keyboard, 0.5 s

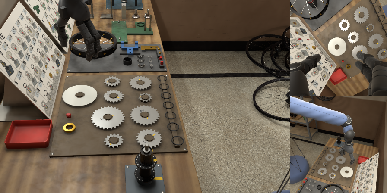R -206 513 907, 0 100 0, 83 0 -56, 106, tips 0 -65 177, 15 64 178, -15 64 178. Base. Camera 728, 3 62 79, 100 -4 0

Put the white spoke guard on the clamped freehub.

> a1 f46
